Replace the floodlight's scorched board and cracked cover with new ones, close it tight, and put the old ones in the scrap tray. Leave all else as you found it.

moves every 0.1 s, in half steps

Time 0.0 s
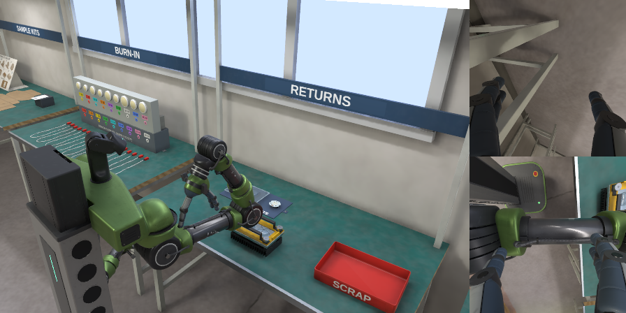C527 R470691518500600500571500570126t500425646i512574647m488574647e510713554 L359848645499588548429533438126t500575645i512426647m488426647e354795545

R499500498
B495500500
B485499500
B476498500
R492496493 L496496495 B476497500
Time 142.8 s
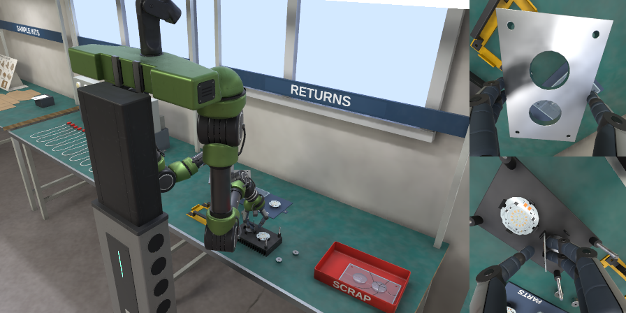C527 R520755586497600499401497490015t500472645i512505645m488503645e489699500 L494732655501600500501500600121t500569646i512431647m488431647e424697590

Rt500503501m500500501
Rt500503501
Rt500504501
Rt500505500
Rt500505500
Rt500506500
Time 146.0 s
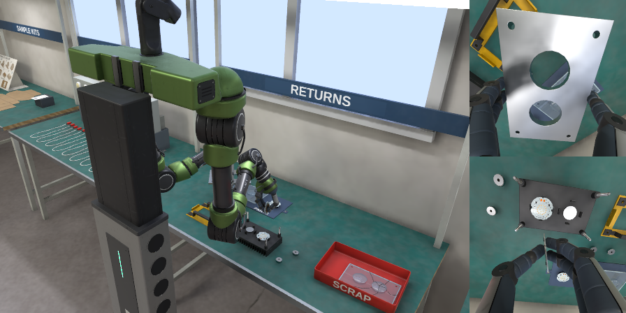C527 R537733588505600508414501551000t500489645i512503646m488503646e492699511 L494732655501600500501500600121t500569646i512431647m488431647e424697590

R653502534540600481500
R659504527545602483500 L499498498
R654508514550604490500
R646510504555606494500
R628512495556606502500
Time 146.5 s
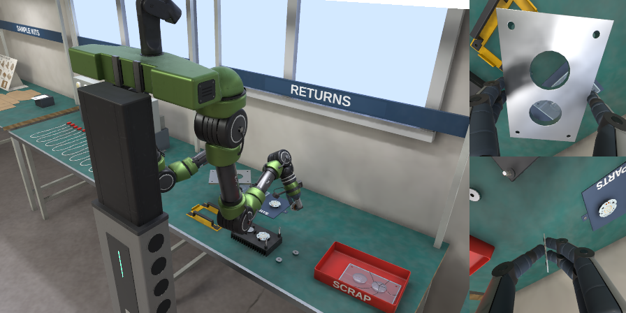C527 R569735593527592529470480593000t500489645i512503646m488503646e500698523 L495733655501600500501500600121t500569646i512431647m488431647e424697590

R613512491559606508500
R597510490558604515500
R584510487556604520500
R570508485555604527500
R560508481550606532500
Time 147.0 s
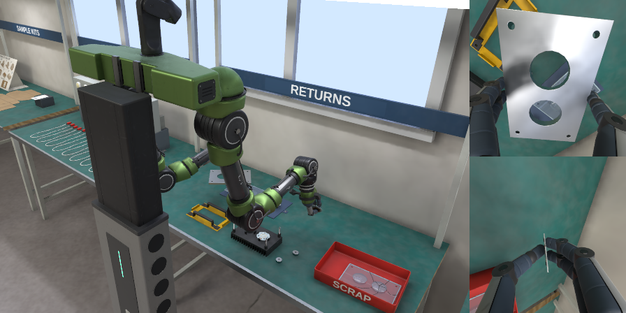C527 R588737591542583538542446573000t500489645i512503646m488503646e509696525 L495732655501600500501500600121t500569646i512431647m488431647e424697590

R548506475547606538500
R541506470542604542500
R531504463538604548500
R523504454535602552500
R516500444530602559500
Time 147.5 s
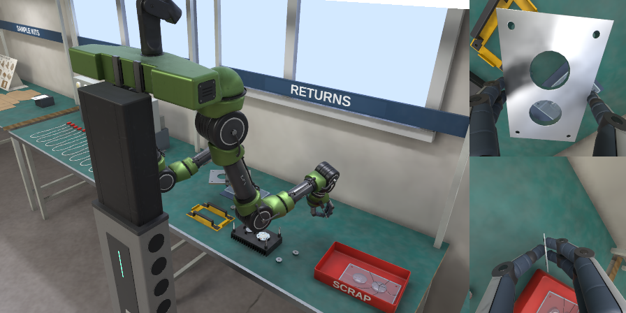C527 R596739584540587530590456505000t500489645i512503646m488503646e516694523 L495733655501600500501500600121t500569646i512431647m488431647e424697590

R511496435526602561500
R507494421522600565500
R500492407518598567500
R490492390513598569500
R480490377508598569500
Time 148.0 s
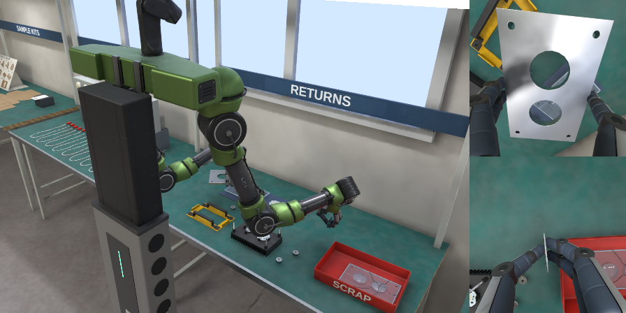C527 R596738566515597522578502437000t500489645i512503646m488503646e520694517 L495733655501600500501500600121t500569646i512431647m488431647e424697590

R471494372504600565500
R470496375501602559500
R488502400504608542500
R515504429505612524500
R534512455506618508500
